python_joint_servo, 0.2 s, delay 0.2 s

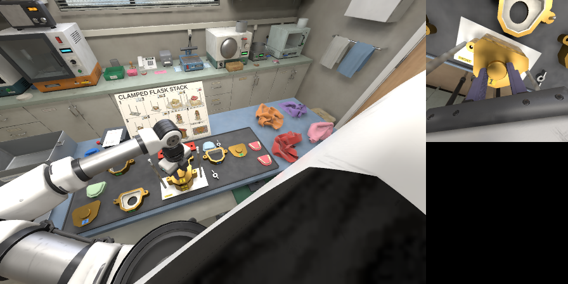R joints -52 96 88 139 85 87 -107, 545 -96 101, 0 0 -100, 35 -94 0, 35. Torso joints 671. Base. Camera 235 -44 610, 55 -37 -75, -56 -83 0
arm.servo_j([-0.910, 1.668, 1.531, 2.420, 1.479, 1.525, -1.872])
arm.gripper.move(0.035)
torso.move(0.671)
base.move(0.000, 0.000, 0.000)

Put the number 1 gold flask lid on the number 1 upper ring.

arm.servo_j([-0.911, 1.660, 1.554, 2.424, 1.503, 1.515, -1.874])
arm.gripper.move(0.024)
